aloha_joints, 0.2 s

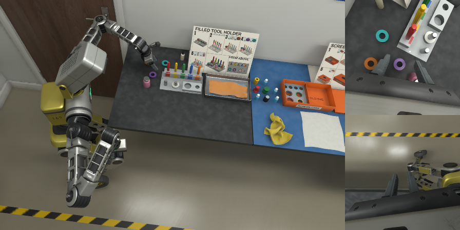R joints 115 95 -75 141 122 -115 -33, 208 -326 182, 0 0 -100, -100 7 0, 25. L joints 103 62 -97 111 -101 75 48, 498 267 115, 43 -2 -90, -5 -100 0, 66. Torso joints 303. Base. Camera 317 -815 1387, 15 48 -87, 98 -20 6
[1.797, 1.079, -1.689, 1.931, -1.764, 1.302, 0.839, 0.60, 2.002, 1.662, -1.313, 2.466, 2.122, -2.010, -0.578, 0.22, 0.303, 0.000, 0.000, 0.000]

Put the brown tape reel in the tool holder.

[1.780, 1.205, -1.688, 1.968, -1.768, 1.292, 0.757, 0.60, 2.002, 1.662, -1.313, 2.466, 2.121, -2.010, -0.578, 0.22, 0.303, 0.000, 0.000, 0.000]
